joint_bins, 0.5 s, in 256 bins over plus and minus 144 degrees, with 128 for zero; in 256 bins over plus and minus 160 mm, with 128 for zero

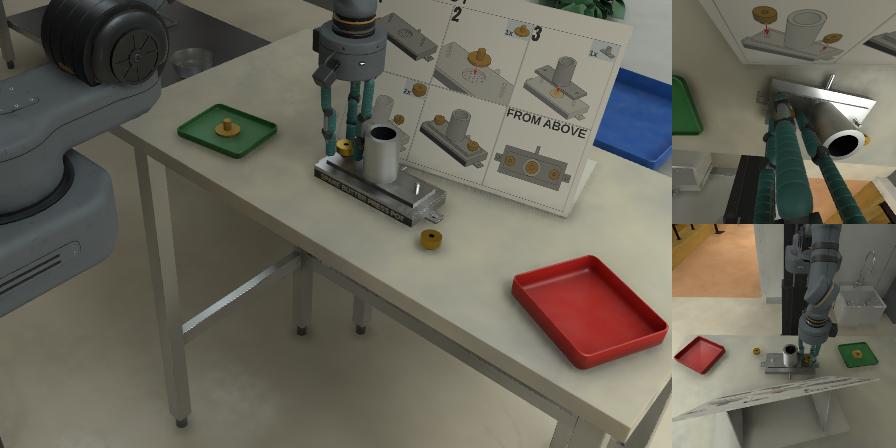R joints -3 5 49 95 -11 42 -69, 620 -10 52, 0 0 -100, 83 -56 0, 37. Torso joints 866. Base. Camera -226 -688 722, 61 50 -61, 66 -75 4

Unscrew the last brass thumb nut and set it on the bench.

121 138 128 127 128 129 174 0 128 128 128 128
